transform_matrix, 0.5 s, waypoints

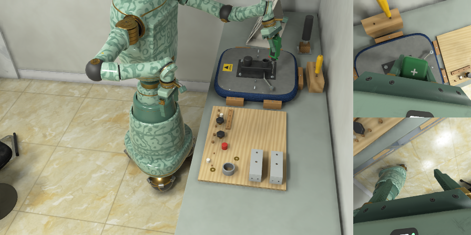R 359 -407 202, -1 0 -100, 0 -100 0, 110. L 673 166 248, 40 -10 -91, -26 -97 0, 42. Base. Camera 1085 -1614 1367, -38 65 -66, 89 45 -6
right matrix: 1.000 0.003 -0.007 0.359 0.003 -1.000 0.001 -0.407 -0.007 -0.001 -1.000 0.202; gripper: 0.110
left matrix: 0.877 -0.259 0.404 0.673 -0.237 -0.966 -0.105 0.166 0.418 -0.004 -0.909 0.248; gripper: 0.042
base: 0.000 0.000 0.000

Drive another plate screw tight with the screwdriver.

left matrix: 0.880 -0.259 0.398 0.674 -0.240 -0.966 -0.099 0.166 0.410 -0.008 -0.912 0.238; gripper: 0.001
